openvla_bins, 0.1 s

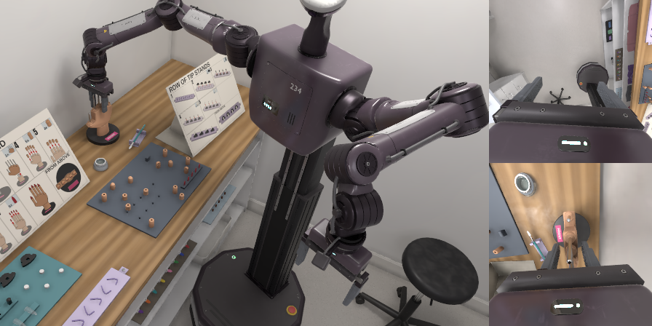R -555 -216 1726, -15 73 66, -88 -41 26, 42. L 158 229 898, -15 73 66, -71 -55 44, 110. Base. Camera 2064, 15 -73 -66

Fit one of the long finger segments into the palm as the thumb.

128 125 126 128 128 128 98 128 128 128 128 128 128 255 128 128 128
